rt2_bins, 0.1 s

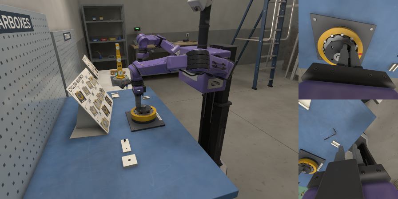R 380 -261 202, 0 0 -100, -71 -71 0, 26. L 520 117 89, 1 0 -100, -5 -100 0, 9. Base. Camera 702 979 514, -25 -88 -41, -96 29 -3

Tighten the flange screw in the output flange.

0 128 128 128 128 128 128 185 128 128 128 128 128 85 254 128 128 128
